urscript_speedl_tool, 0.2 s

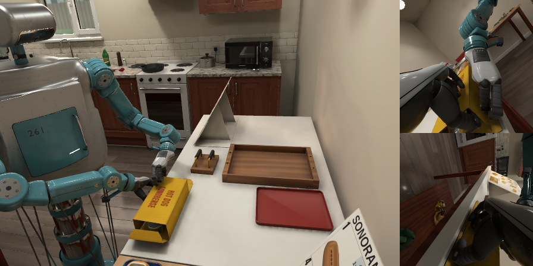R -209 668 877, 61 78 -13, 21 0 98, 28, tips 15 17 107, 16 76 107, 6 44 75. L -195 614 890, -6 90 -42, 13 43 90, 28, tips 16 -17 106, 16 -77 108, 6 -44 75. Base. Camera 670, -3 41 91, 100 7 0

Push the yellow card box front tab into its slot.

speedl(in_tool([0.000, 0.000, 0.000, 0.00, 0.00, 0.00]), a=5) # right
rq_move(171) # right
set_thumb([0.000, 0.000, 0.000]) # right
set_index([0.000, 0.000, 0.000]) # right
set_middle([0.000, 0.000, 0.000]) # right
speedl(in_tool([-0.003, 0.006, 0.011, 0.00, 0.00, 0.00]), a=5) # left
rq_move(182) # left
set_thumb([0.000, 0.000, 0.000]) # left
set_index([0.000, 0.000, 0.000]) # left
set_middle([0.000, 0.000, 0.000]) # left
set_base([0.000, 0.000, 0.00])
